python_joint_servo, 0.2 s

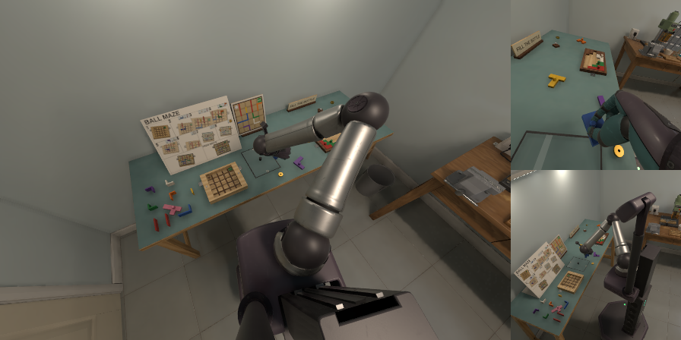R joints 40 59 54 113 74 -75 -7, 533 -100 94, 39 -1 -92, -3 -100 0, 1, tips 15 36 125, 16 59 126, 7 44 65, -10 41 58, -22 41 53. Torso joints 718. Base. Camera 11 138 790, 53 -11 -84, -21 -98 0
arm.servo_j([0.706, 1.023, 0.935, 1.979, 1.288, -1.309, -0.123])
arm.gripper.move(0.001)
arm.move_thumb(0.015, 0.036, 0.125)
arm.move_index(0.016, 0.059, 0.126)
arm.move_middle(0.007, 0.044, 0.065)
arm.move_ring(-0.010, 0.041, 0.058)
arm.move_little(-0.022, 0.041, 0.053)
torso.move(0.718)
base.move(0.000, 0.000, 0.000)

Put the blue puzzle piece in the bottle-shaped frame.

arm.servo_j([0.779, 1.050, 0.896, 1.822, 1.319, -1.266, -0.230])
arm.gripper.move(0.000)
arm.move_thumb(0.016, 0.046, 0.122)
arm.move_index(0.017, 0.051, 0.124)
arm.move_ring(-0.010, 0.042, 0.058)
arm.move_little(-0.021, 0.041, 0.053)
